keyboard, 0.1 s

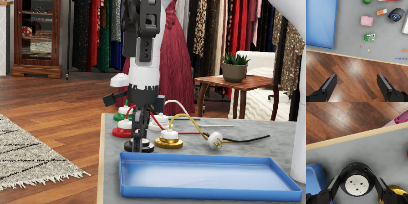R -10 352 1180, 0 100 0, 13 0 99, 74. L -18 81 715, 0 100 0, 25 0 -97, 85. Camera 380, 1 21 98, 100 -7 0

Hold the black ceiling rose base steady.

R> f2 s1 q2 x10
